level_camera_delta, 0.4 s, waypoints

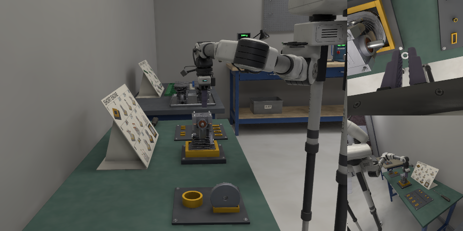R 118 276 1326, -1 100 1, 5 -1 100, 11. Base. Camera 1290, -1 23 97, 100 4 0

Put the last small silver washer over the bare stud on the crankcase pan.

R507480426500499500498 B500500500
